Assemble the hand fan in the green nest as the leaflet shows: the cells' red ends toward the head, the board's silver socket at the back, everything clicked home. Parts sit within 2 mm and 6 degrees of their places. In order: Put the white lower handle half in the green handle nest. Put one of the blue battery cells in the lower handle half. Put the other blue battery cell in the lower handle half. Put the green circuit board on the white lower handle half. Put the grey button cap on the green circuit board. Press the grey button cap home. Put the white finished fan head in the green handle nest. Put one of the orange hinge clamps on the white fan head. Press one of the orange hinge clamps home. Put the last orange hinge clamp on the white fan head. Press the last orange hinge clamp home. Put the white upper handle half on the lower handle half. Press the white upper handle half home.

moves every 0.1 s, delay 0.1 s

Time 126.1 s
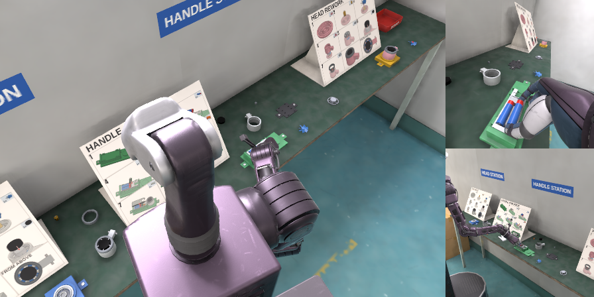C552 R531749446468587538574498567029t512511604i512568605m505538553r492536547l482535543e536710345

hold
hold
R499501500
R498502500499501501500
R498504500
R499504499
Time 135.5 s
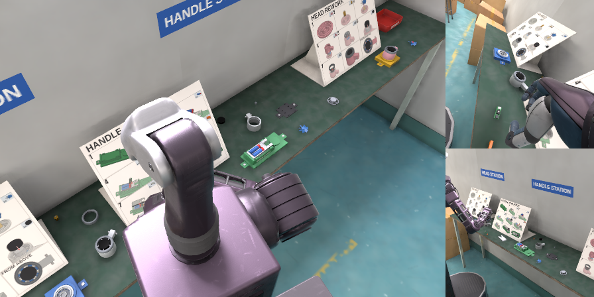C552 R452740367499599488401497484026t513513590i513565591m505537562r492533555l482533550e538702363

R492524491507487500500
R496531494507488501500
R499530498506491502500e496504493
R499522499504494501500e497504494
R499512499502497501500
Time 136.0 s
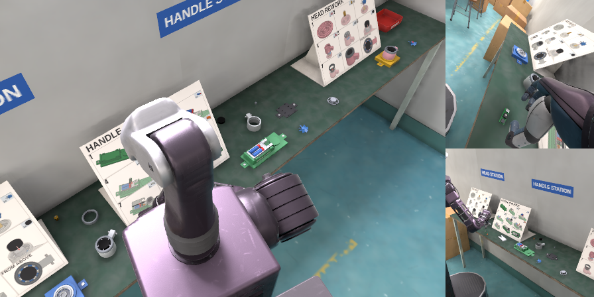C552 R449752364500600499406500465026t513513590i513565591m505537562r492533555l482533550e535704361

hold
R500501499
hold
hold
R498506499
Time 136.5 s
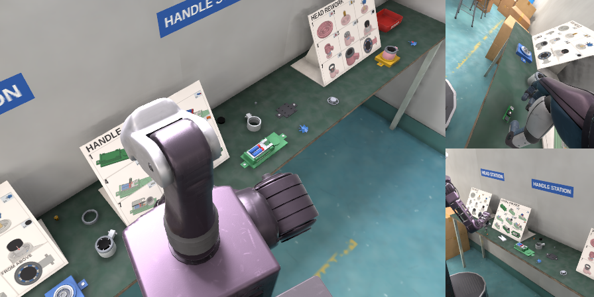C552 R450754364499600500407499463026t513513590i513565591m505537562r492533555l482533550e535704361

R498512499
R498517499
R499518500
R499516500
R499513499
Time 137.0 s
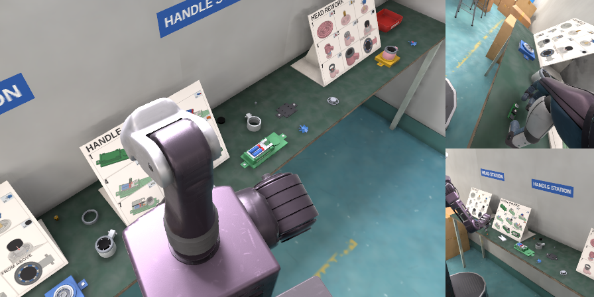C552 R449760364500600500407500463026t513513590i513565591m505537562r492533555l482533550e533705359

R499508499
hold
Rt502500500
hold
Ri500501501
Rt500504501i500496501
hold
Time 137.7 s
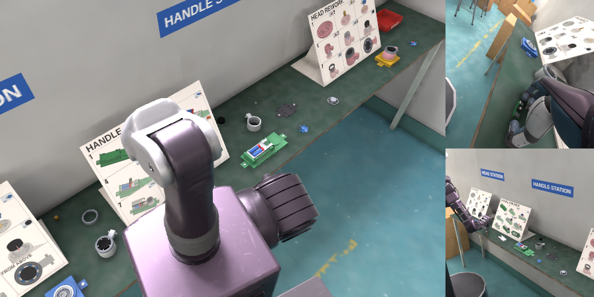C552 R449762364499600500407499463025t514513590i513565591m505537562r492533555l482533550e532705359

Rt500504500i500495500
Ri501495500
Rt501502500i501495500
Rt501502500
Rt500503501i500496501
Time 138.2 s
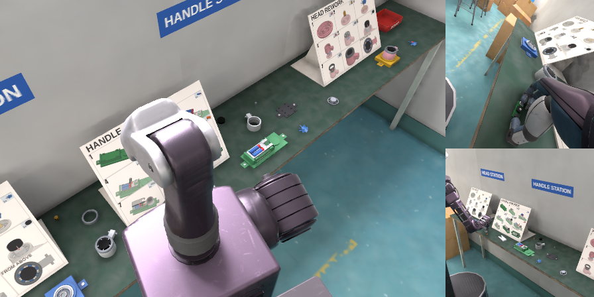C552 R449763364499600500407499463018t514517590i514559591m505537562r492533555l482533550e532705359

Rt500502500i499500500
Ri500498500
Rt500502499i500497499m500500497r500500498l501501498
R500499500t501503499i501496499
R500493500501500499500r500500497
R500483499502501500500m500500497l500500498
R500474499504502501500
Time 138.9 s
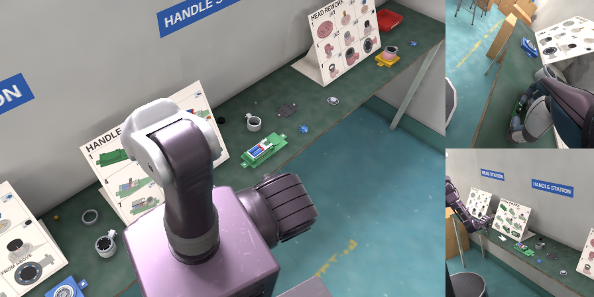C552 R449761364500600501407500463016t514519590i515558591m505537559r492533553l482534548e533705359

R501465499506504502500t499502499i500496499m500500497r500501498l500500498
R503456501509506502500
R509456507512509503500
R520465518514511502500
R530479528515513501500r500501499
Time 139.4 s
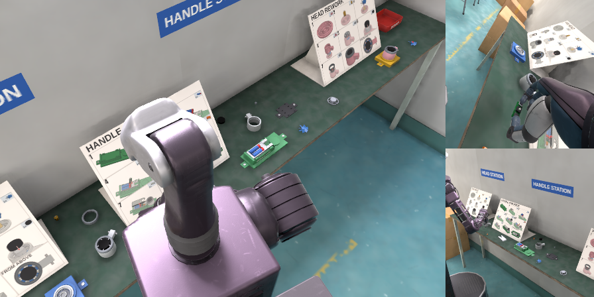C552 R451743366496599515404501472015t514519591i514558591m505537556r492534551l482534545e541704359

R536488535515514500500
R538494537515514500500
R538496538515514500500
R538496538516514500500e531492487
R538496538516514500500
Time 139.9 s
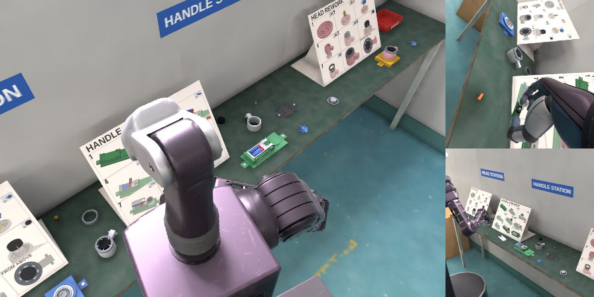C552 R469738384502592538400503496015t514519591i514558591m505537556r492535550l482534545e557699357

R539496538515514500500
R539497539514514501500
R540497540511515501500
R540499541506515502500
R540500542499515504500
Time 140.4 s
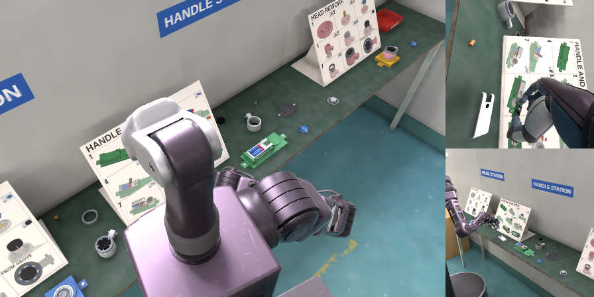C552 R488736404512582556402500520015t514519590i514558591m505537556r492535550l482534545e569694352

R540502543493515506500
R539502542489515507500
R539503542488514507500
R539502542487514508500
R539503541487514508500
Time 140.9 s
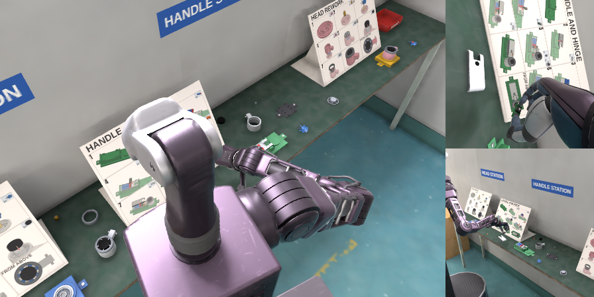C552 R508737424515590540410495543015t514520590i514558591m505537556r492535550l482534545e575684360

R539502541487514508500
R539503541487514507500
R539502541487514507500
R539503540487514507500
R535506536488513507500
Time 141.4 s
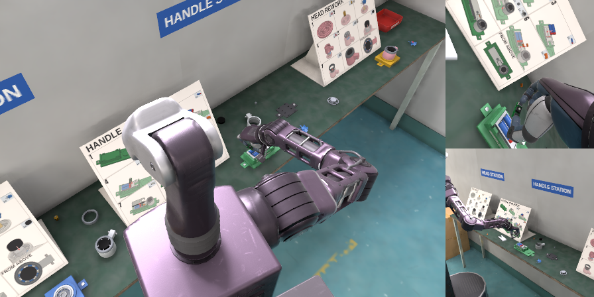C552 R527739444509598516423497564015t514520590i514558591m505537556r492535550l482534545e574677370

R526513528490511507500
R515519516493507506500
R506520506495504505500
R501515501497502503500
R499508499
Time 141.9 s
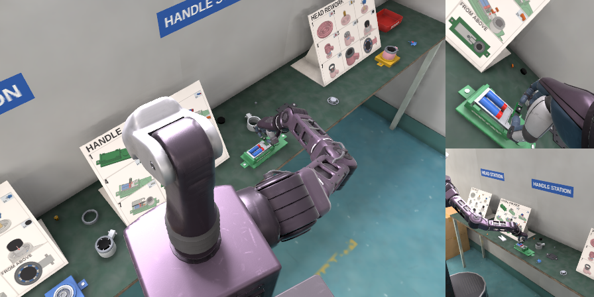C552 R536746453500600501432499574015t514520590i514558592m505537556r492535550l482534545e563680376

hold
hold
hold
R500499499500501502500
R500500498499501506500
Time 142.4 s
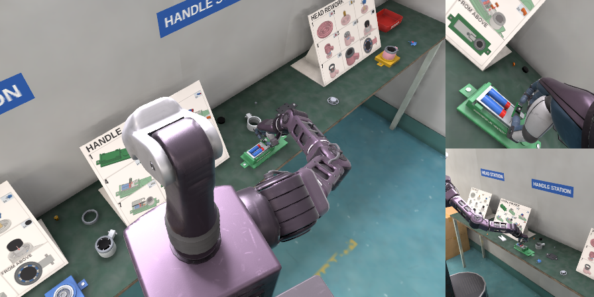C552 R536748453499600501433499574015t514520590i514558592m505537556r492535550l482534545e563681376

R500501498498501510500
R500503498498501511500
R500504499498501509500
R500506499499500506500
R499504499499500503500
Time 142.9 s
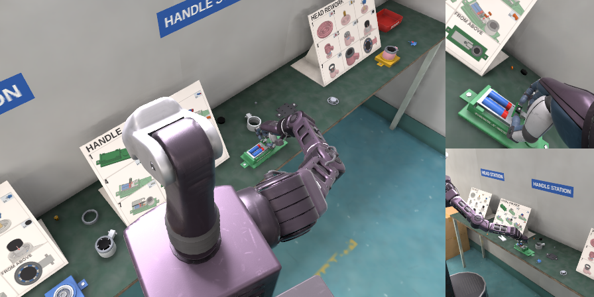C552 R536749453484599498435491575015t514520590i514558592m505537556r492535550l482534545e558682377

hold
hold
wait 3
R500499498
hold
hold
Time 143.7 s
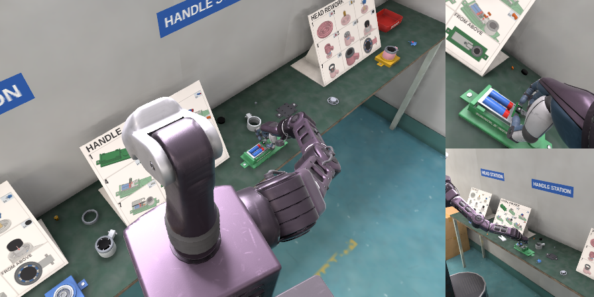C552 R536750453483599497435491575015t514520590i514558592m505537556r492535550l482534545e558683377

hold
R499501500501499501500
R498503500502498502500
R498506500
R499508499
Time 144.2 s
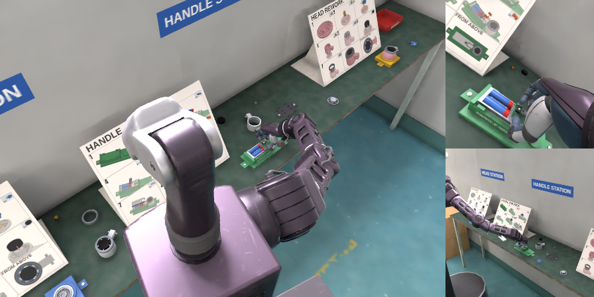C552 R535751453482598498434489574015t514520590i514558592m505537556r492535550l482534545e555683379

R499506499500499500500
hold
hold
hold
R499496499t499501500i501495498
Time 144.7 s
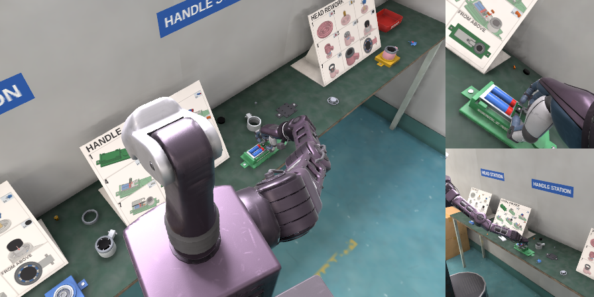C552 R535753453481598498433489573015t514520590i514558592m505537556r492535550l482534545e552682381

R499493499
R500492499
R500492498
hold
hold
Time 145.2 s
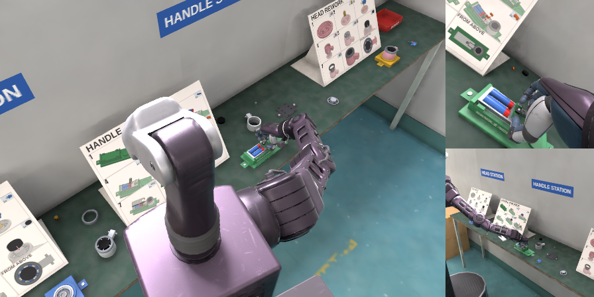C552 R535750453481598498433489573015t513519591i514558591m505537556r492535550l482534545e556683379

hold
R499499500499501499500
R499499500498502499500
R499501500497502498500
R499503500498502498500
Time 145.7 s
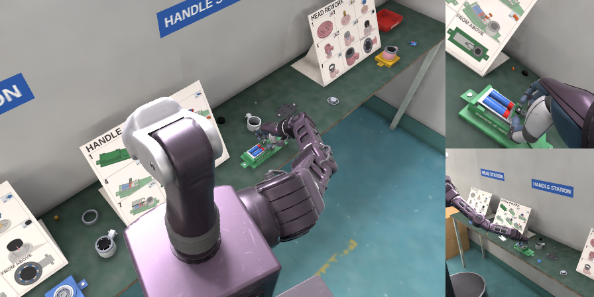C552 R535750453482598496434491575015t513519591i514558591m505537556r492535550l482534545e555682379

R499505500
R499506499
R499504499
hold
hold
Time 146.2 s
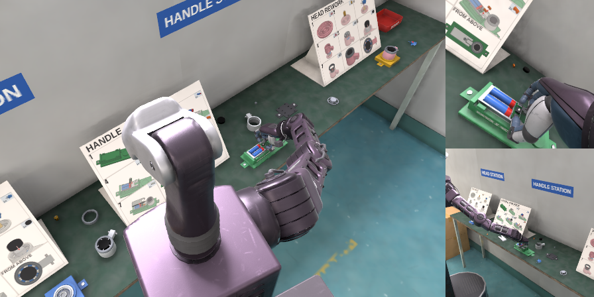C552 R535753454484599495435493576015t513519591i514558591m505537556r492535550l482534545e552682381

hold
Rt500501499i500498499
R499499499499500500500t500501500i500499500
Rt500498500i500502500
Rt499495500i499504500
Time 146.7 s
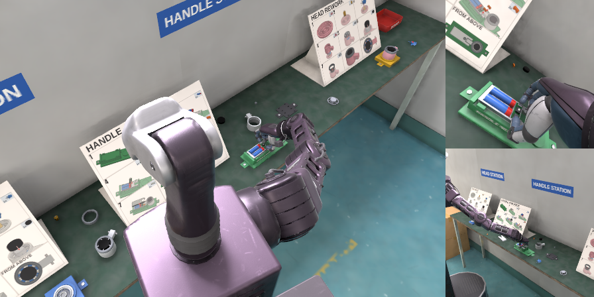C552 R535753454484599495435493576016t513518591i514558591m505537556r492535550l482534545e552682382

Rt499495500i499505500
hold
hold
Ri500501500m500500501r500500501l500500501
R500497498t501501499m500500504r500499502l500499502
R500494498i500501500m500500505r500499504
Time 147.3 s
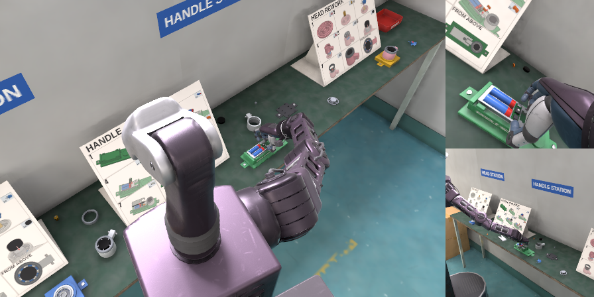C552 R535753454484599494435494576023t512514591i514563591m505537556r492535550l482534546e552682381

R500493498m500500505r500499504l500499502
hold
Rl500500501
Rm500500501r500500501l501500501
Rl501500501
R499499499t501504500i501495500l500500502
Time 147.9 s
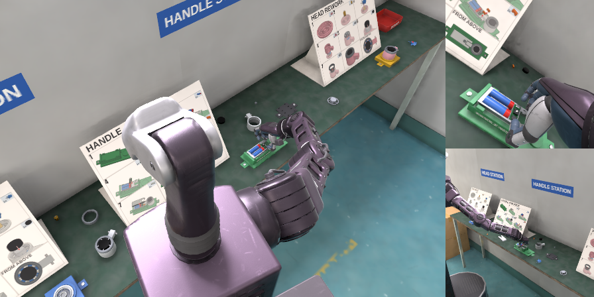C552 R535751453484599494435494576023t513515590i514564591m505537562r492534555l482532549e554682380

hold
Ri500495500
Rt500502500i500495500
Rt500503500
hold
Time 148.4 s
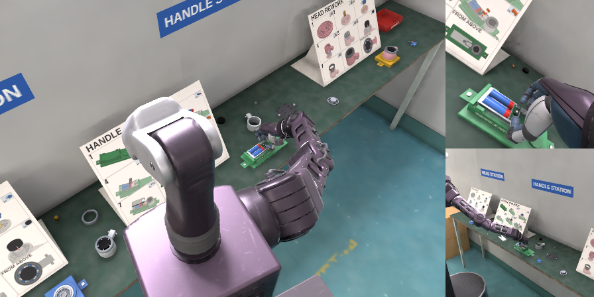C552 R535751454484599494435494576014t514519590i514556591m505537562r492534555l482532550e554682380

Rt500503500
Rt500500499i500498500
Rt500507498i501492497m500500498r500500499l500501499
Rt500502499i500497499m499500500r499500500
Rt501509498i501493497m500500498r500500498l501501498
R500499499501500497500t500498501i499505502m500500501r500500501l501500501
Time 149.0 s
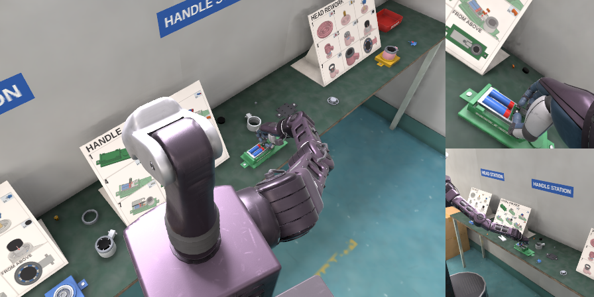C552 R535751454484599494435494576006t514525589i515551590m505536561r492534555l482533549e554682380

R500499499502500494500
R499499498503500491500
R499499498504500490500t500498501
R499500498504500491500
R499502498503500493500
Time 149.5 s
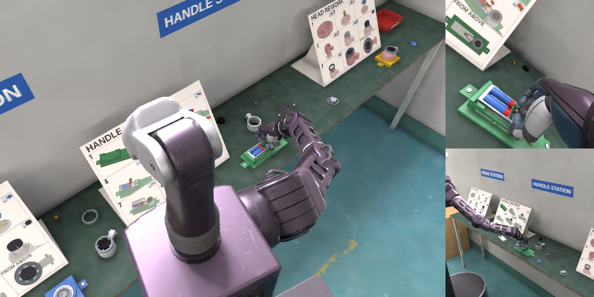C552 R536751453495600498434498576010t514523590i514555592m505536562r492534556l483533550e559682377

R499506499
R499510499
R499512499
R500515498
R500515498
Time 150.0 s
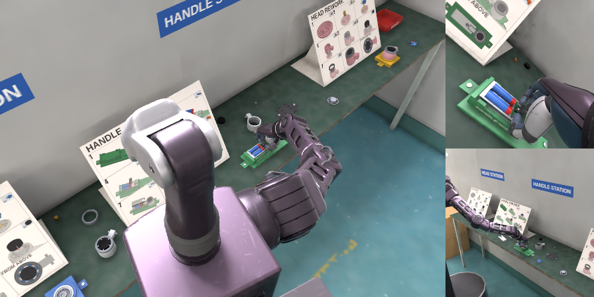C552 R536753454499600501435499576009t514524589i515555590m505537562r492534556l483533550e557683377

Rt500500501
R499514499t501505500i501496500m500500499r500500498l500500499
Rt501511497i501490497m500500497l500500498
Rt502516494i503485494r500500497
Rt502515496i502487496m500500497l500500498
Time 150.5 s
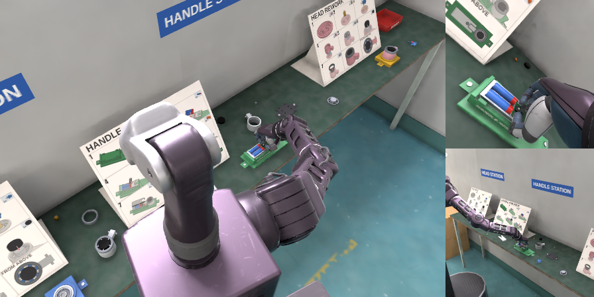C552 R536754454499600501435498576003t514528586i515552587m505536560r492534554l482533549e556683378

R500508496t502508499i501493499m500500499
R498503497t500499503i499502503m500500501r500500501l501500500
R499499498t500490506i498510506m500500502r500500502l500500501
R498495498t499487506i497513506m500500504
R498489498t499485506i497515506r500500502l500500502
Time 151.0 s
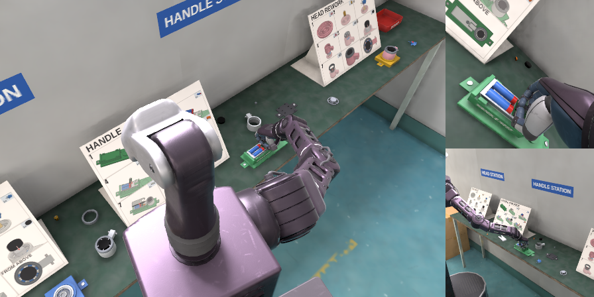C552 R536754454500600501434499576000t515530587i516549588m505536560r492534554l482533548e558683377

R499484498t499487504i497512503
R499482498t500494500i499505500
R499483498t500500499i500499499
R499488499
R500493499
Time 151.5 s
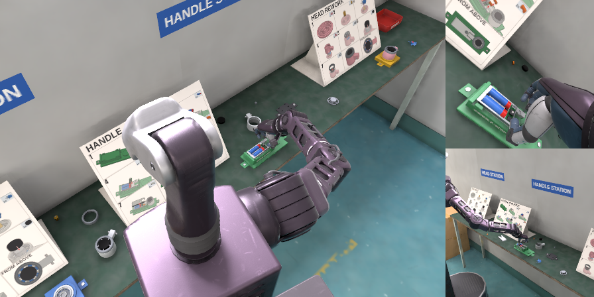C552 R536747453500600500434500576019t514517591i514562592m505536563r492534556l482533550e564680375

hold
Ri500499500
hold
R499498499t501505500i501496500
R499492499502501499500t501505499i501495499m500500499r500500499l500500499
R500485498504501498500t500504500i500497500m500500499r499500500l500499500
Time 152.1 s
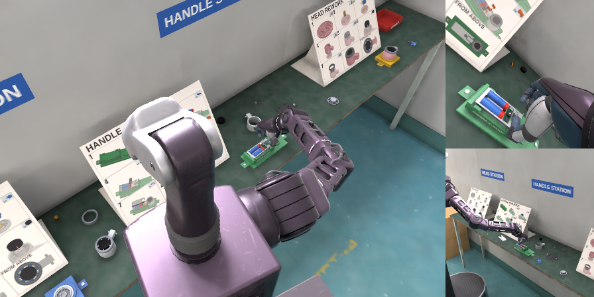C552 R536745453500600501435499576012t514522591i515557591m505536563r492534556l482533550e565680375

R503483492507503497500t501505498i501494498r500500499l500500499
R505485484510505495500t500501500i500500501m500500501r500500501l500500501
R507490476513506494500t500504498i501494498m500500499r500500499l500500499
R506493471515506494500t500498501i500502501m500500501r500500501l500500501
R506496469515506494500i499502501e524502465
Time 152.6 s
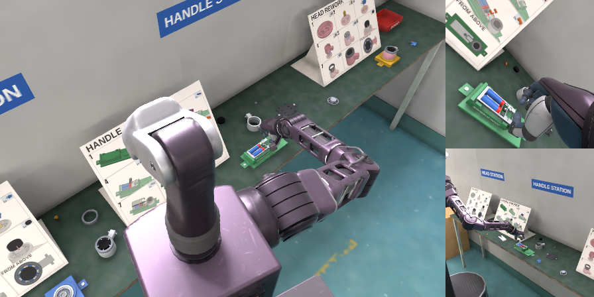C552 R539739446509598518440491580005t514526589i515552590m505536562r492534555l482533549e579675365

R506496469516507493500m500500501e517512459
R507496470516507492500
R509497470516508492500
R511497471515508491500
R511498472515508491500
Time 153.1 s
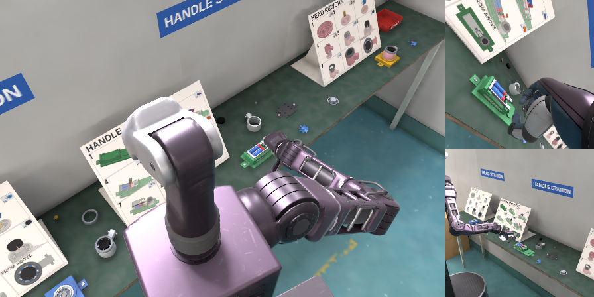C552 R543737433523588540447476582010t515523590i514556592m505536563r492534556l482533550e583685344

R510498474513508491500
R508499478511507492500
R506500484508505493500
R504500489506504495500
R502500494
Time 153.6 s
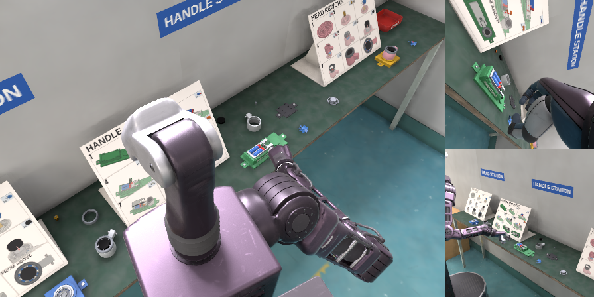C552 R548735424537577552452468581010t515523590i514556592m505536563r492534556l482533550e577695326

hold
hold
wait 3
R498501501
hold
hold
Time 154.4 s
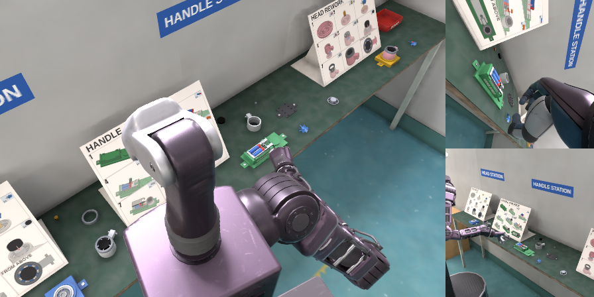C552 R548736423538576552452468582010t515523590i514556592m505536563r492534556l482533550e576696325

hold
hold
B501496502
B502488505
B503478510
B504469514
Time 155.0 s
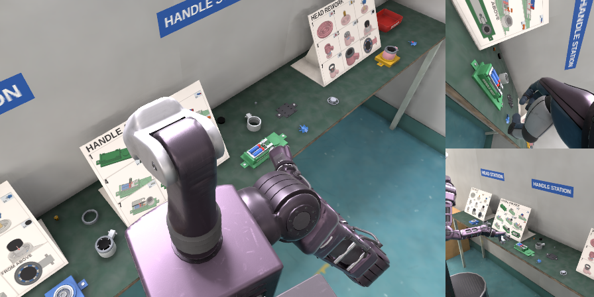C552 R549735426537576553451468581010t515523590i514556592m505536563r492534556l482533550e579696328

B506461517
B507454520
B508448523
B509444525
B510440527
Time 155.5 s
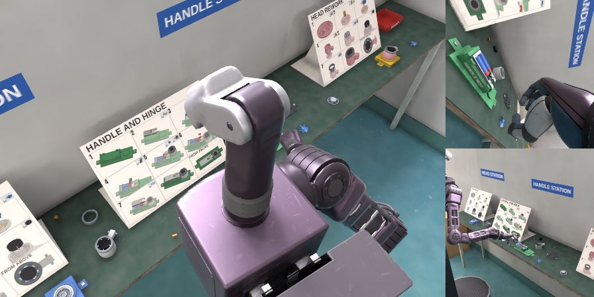C552 R559736445533576556445468577010t515523590i514556592m505536563r492534556l482533550e595696349

B510439527
B511438528
B511438527
B510441526
B509445525
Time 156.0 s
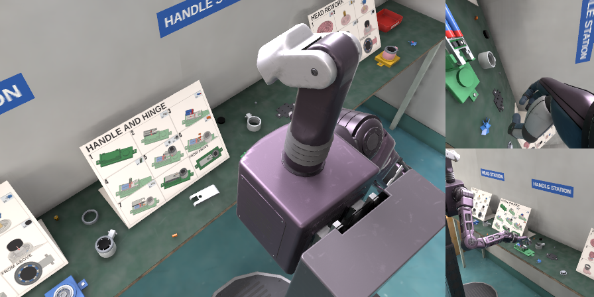C552 R569736470527576558438468571010t515523590i514556592m505536563r492534556l482533550e614696378

B508450523
B507456520
B505464516
B504471512
B503479509
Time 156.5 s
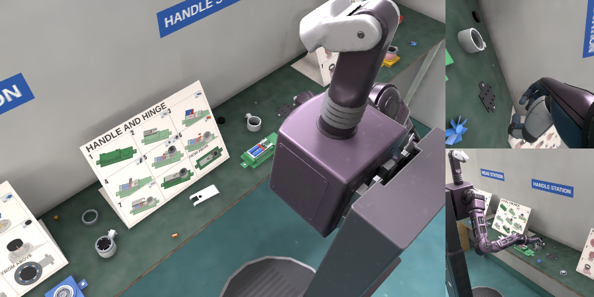C552 R574736488523576560433468567010t515523590i514556592m505536563r492534556l482533550e625696399

B502489505
hold
hold
hold
hold
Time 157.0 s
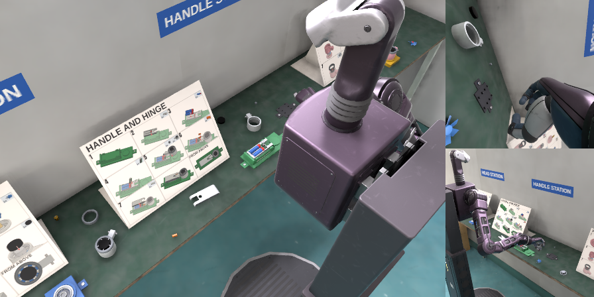C552 R574735489523576560433468566010t515523590i514556592m505536563r492534556l482533550e627696402

hold
hold
hold
hold
R493500504498501501500
